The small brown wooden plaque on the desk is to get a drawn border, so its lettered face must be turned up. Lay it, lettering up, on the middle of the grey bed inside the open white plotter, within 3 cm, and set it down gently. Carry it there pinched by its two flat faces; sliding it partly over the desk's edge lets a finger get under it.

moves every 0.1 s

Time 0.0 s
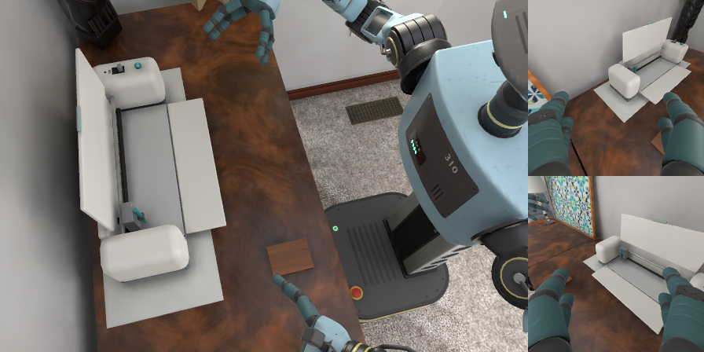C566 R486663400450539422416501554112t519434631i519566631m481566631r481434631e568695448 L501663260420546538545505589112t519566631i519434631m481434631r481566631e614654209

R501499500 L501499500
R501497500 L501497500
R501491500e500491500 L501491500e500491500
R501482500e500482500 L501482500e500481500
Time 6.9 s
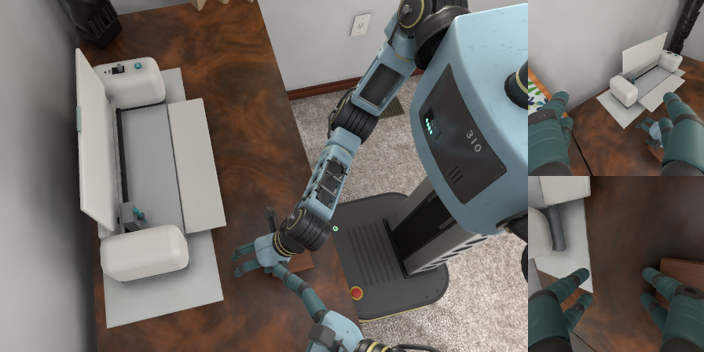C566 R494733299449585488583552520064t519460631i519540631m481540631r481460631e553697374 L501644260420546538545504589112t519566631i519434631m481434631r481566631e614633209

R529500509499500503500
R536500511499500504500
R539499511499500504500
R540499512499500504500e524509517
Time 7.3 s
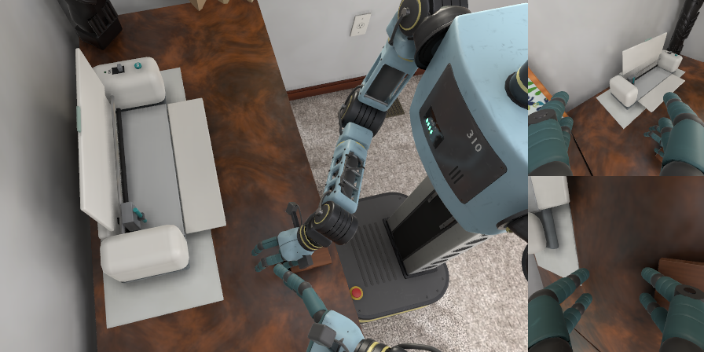C566 R507733302445583487580556519063t519460631i519539631m481539631r481460631e559701380 L501643260420546538545504589112t519566631i519434631m481434631r481566631e614634209

R539499511499500504500
R536500510499500504500
R528500508499500503500
R519499506499500502500
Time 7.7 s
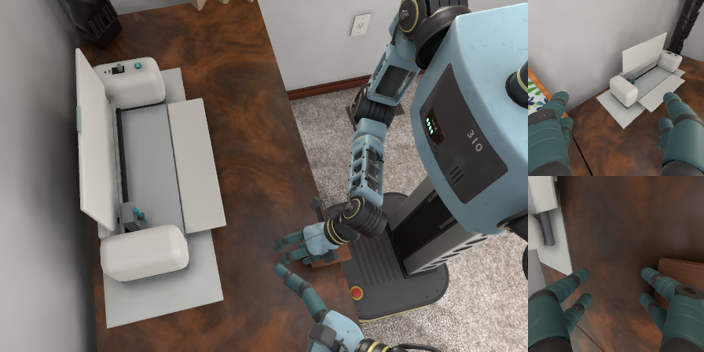C566 R518733304442580486578560518063t519460631i519539631m481539631r481460631e566703385 L501643260420546538545504589112t519566631i519434631m481434631r481566631e614633209

R511495504499500503500i500502500
R507489503499500507500
R512483505497501514500
R523481507495501521500
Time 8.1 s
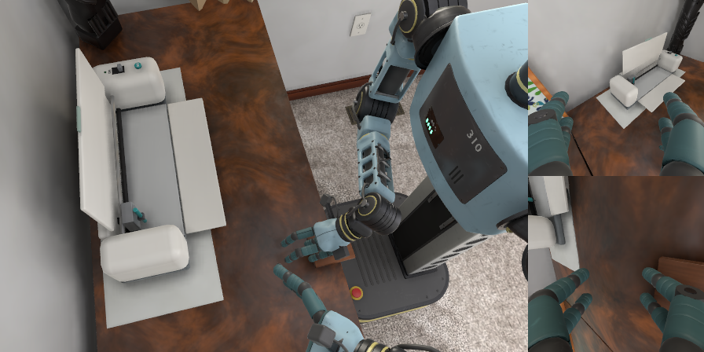C566 R522728305433573485571569517064t519460631i519540631m481540631r481460631e568704387 L501644260420546538545504589112t519566631i519434631m481434631r481566631e613634209

R535485510493500525500
R544490513493500526500
R550494514493500523500
R553497514494500519500
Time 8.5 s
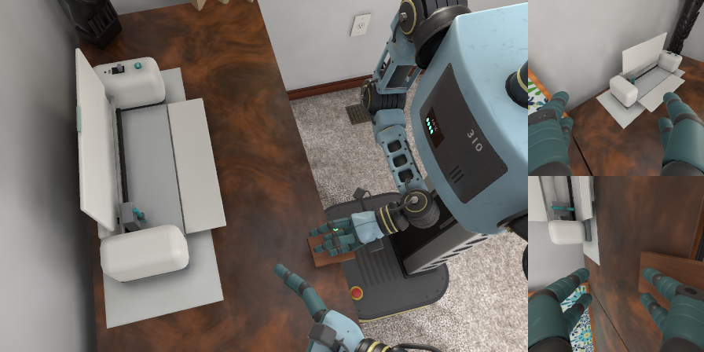C566 R537724309415548481547588511064t519460631i519540631m481540631r481460631e573704395 L501643260420546538545504589112t519566631i519434631m481434631r481566631e613634209

R553502514496499515500
R550509514497500513500
R543518513496500513500
R535525510496500513500
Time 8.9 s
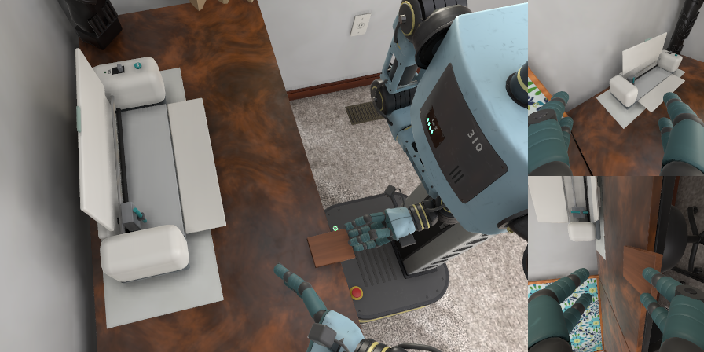C566 R554728313408532478531595507064t519460631i519540631m481540631r481460631e580704397 L501643260420546538545504589112t519566631i519434631m481434631r481566631e613634209

R522529507497500512500
R510528503497500510500
R502522502498500507500
R499514501
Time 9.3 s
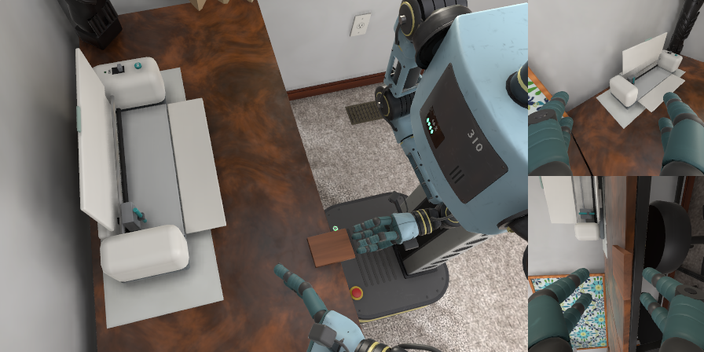C566 R558737314404519478519598504064t519460631i519540631m481540631r481460631e583704394 L501643260420546538545504589112t519566631i519434631m481434631r481566631e613634209

R499507501500500501500
R500503501
hold
hold
hold
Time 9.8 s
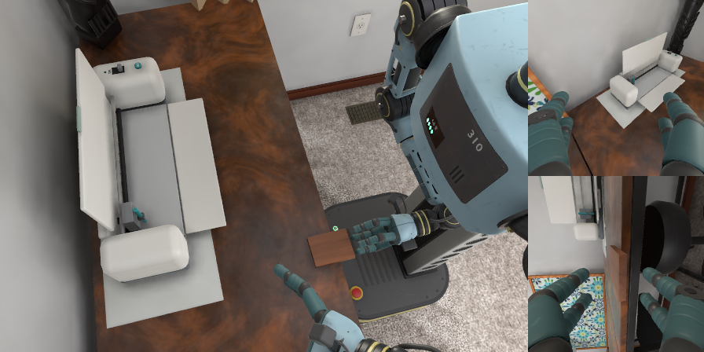C566 R558738314404519478518598505064t519460631i519540631m481540631r481460631e583704393 L501643260420546538545504589112t519566631i519434631m481434631r481566631e613634209

R498502500499500502500t500505500i500495500m500495500r500505500
R496504500499500503500
R494505499499499505500t500505500i500495500m500495500r500505500
R493505499498499505500t500505500i500495500m500495500r500505500
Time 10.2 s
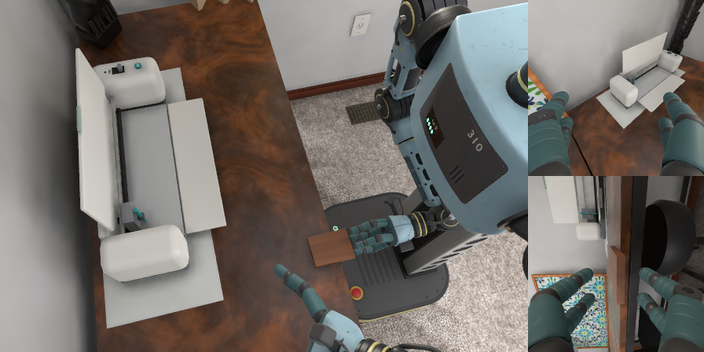C566 R556740313404514477514599504055t519465631i519536631m481536631r481464631e582704392 L501643260420546538545504589112t519566631i519434631m481434631r481566631e613634209

R492505499498499506500t500505500i500495500m500495500r500505500
R492504499498500506500t500505500i500495500m500495500r500505500
R492504499499500506500t500505500i500495500m500495500r500505500
R493503499498500506500t500505500i500495500m500495500r500505500
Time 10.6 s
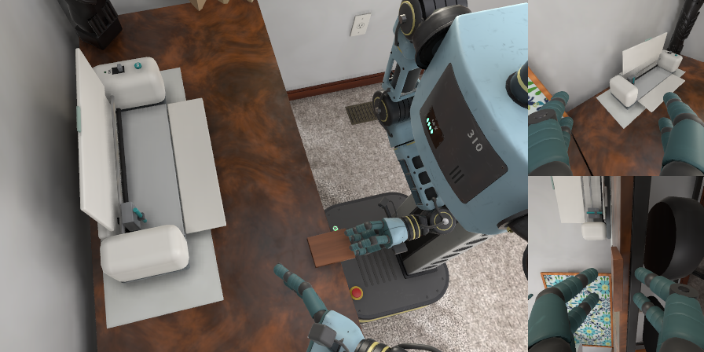C566 R553741313403507477506600502043t519471631i519530631m481530631r481470631e581704390 L501643260420546538545504589112t519566631i519434631m481434631r481566631e613634209

R494502499498500506500t500505500i500495500m500495500r500505500
R495501500498500505500t500505500i500495500m500495500r500505500
R496501500t500505500i500495500m500494500r500506500
R498500500500500502500t500505500i500495500m500494500r500506500
